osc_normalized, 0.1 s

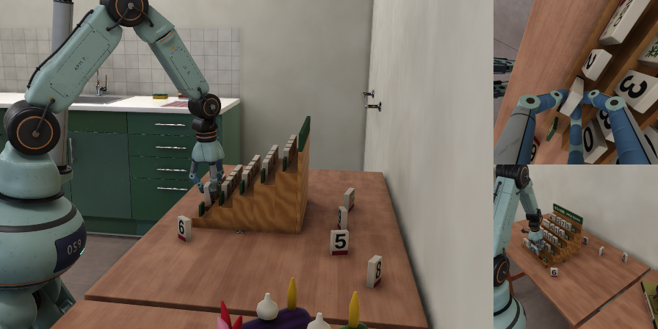R 342 305 896, 4 6 -100, 100 0 4, 17, tips 0 -22 147, 11 7 145, -12 7 146. Base. Camera 716 -1131 1333, -18 96 -24, 98 18 0

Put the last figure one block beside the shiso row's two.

[0.010, 0.010, -0.017, -0.032, 0.021, -0.014, 0.97, 0.000, 0.000, 0.000, 0.000, 0.000, 0.000, 0.000, 0.000, 0.000, 0.000, 0.000, 0.000]
